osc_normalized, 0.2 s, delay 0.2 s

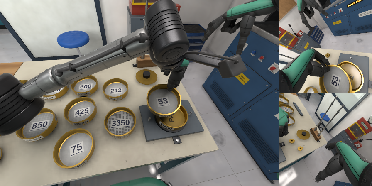R 514 -367 997, -1 -1 -100, 87 48 -1, 96, tips 15 -12 123, 24 105 124, 6 106 125, -10 40 66, -21 39 60. L 419 -173 915, 0 -1 -100, -72 70 0, 0, tips 15 -39 124, 24 -52 125, 6 -51 125, -10 -43 56, -22 -42 51. Base. Camera 192 -16 1183, 62 -15 -77, -18 -98 5

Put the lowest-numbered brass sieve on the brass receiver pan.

[0.000, 0.000, 0.000, 0.000, 0.000, 0.000, -1.00, 0.000, 0.000, 0.000, 0.000, 0.000, 0.000, 0.000, 0.000, 0.000, 0.000, 0.000, 0.000, 0.000, 0.000, 0.000, -0.023, -0.039, -0.042, 0.002, 0.000, -0.005, 1.00, 0.000, 0.000, 0.000, 0.000, 0.000, 0.000, 0.001, -0.008, 0.008, 0.000, 0.000, 0.000, 0.000, 0.000, 0.000, 0.000, 0.000, 0.000]
